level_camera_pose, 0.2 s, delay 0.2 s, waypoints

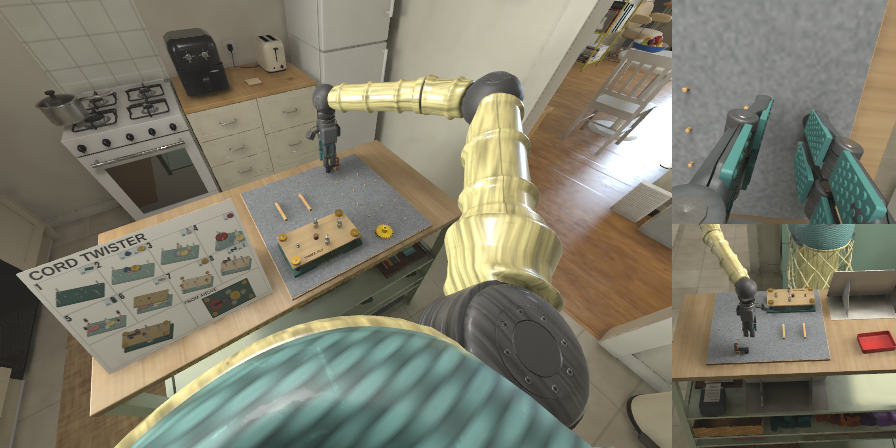R -34 578 834, 0 100 1, -36 0 93, 30. Base. Head -36 50. Camera 1594, 0 76 65, 100 0 0
R492645459500600501464500593030 B500500500 E500500

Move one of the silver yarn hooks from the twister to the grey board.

R492642434500600500501500600030
